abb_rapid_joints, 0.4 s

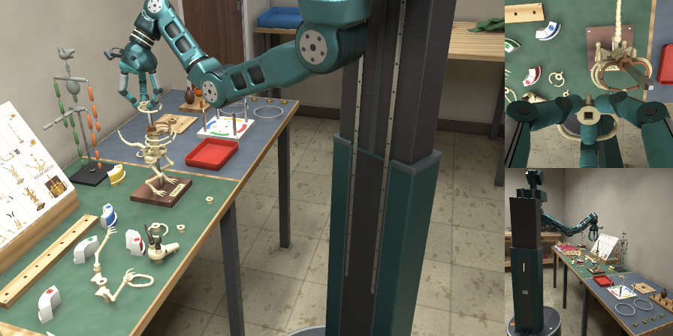R joints 83 57 76 46 -113 126, 226 -529 1105, 4 -3 -100, -100 5 -5, 18, tips 0 -16 151, 14 8 151, -18 10 152. Torso joints 705. Base. Camera 753 608 1592, -53 -68 -50, -77 63 -4
MoveAbsJ [83.0,56.7,75.7,46.1,-113.0,125.9], vmax, fine, tool0;
g_MoveTo 18.2;
Set_thumb [0.0,-16.1,151.3];
Set_index [13.6,7.9,151.4];
Set_middle [-17.5,10.1,151.9];
Set_torso [704.9];
Set_base [0.0,0.0,0.0];

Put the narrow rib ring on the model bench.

MoveAbsJ [82.0,41.6,88.4,45.8,-113.0,122.3], vmax, fine, tool0;
g_MoveTo 3.0;
Set_thumb [-1.0,-9.0,148.1];
Set_index [2.5,4.8,146.4];
Set_middle [-3.5,1.1,143.9];
